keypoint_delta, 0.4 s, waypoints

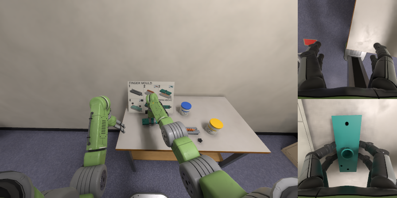R 24 723 520, 0 100 0, 11 0 -99, 50, tips 18 -32 146, 18 33 146, -18 33 146, -18 -32 146. L -243 604 353, 0 100 0, 99 0 14, 126, tips 18 74 147, 18 -74 147, -18 -74 147, -18 74 147. Base. Camera 743, 0 67 74, 100 0 0

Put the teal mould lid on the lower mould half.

R517436494501500486497500515t500524493i500468489m500467488r500534488 L500500500 B500500500
